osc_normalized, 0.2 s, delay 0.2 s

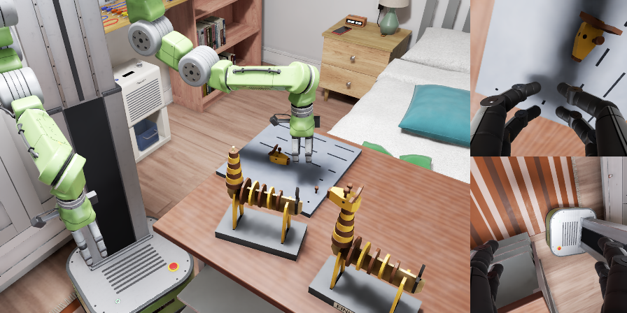R 389 -194 92, -23 0 -97, -97 1 23, 126, tips 18 -74 147, 18 74 147, -18 74 147, -18 -74 147. L 525 437 94, 7 6 -100, -64 77 0, 20, tips 19 18 147, 18 -18 147, -18 -18 147, -18 18 147. Base. Camera 1160 -315 855, -62 48 -62, 63 78 -3

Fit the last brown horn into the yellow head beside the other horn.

[0.000, 0.000, 0.000, 0.000, 0.000, 0.000, -1.00, 0.000, 0.000, 0.000, 0.000, 0.000, 0.000, 0.000, 0.000, 0.000, 0.000, 0.000, 0.000, 0.177, -0.023, -0.029, -0.002, 0.003, 0.171, 0.67, 0.000, 0.000, 0.000, 0.000, 0.000, 0.000, 0.000, 0.000, 0.000, 0.000, 0.000, 0.000, 0.000, 0.000, 0.000]
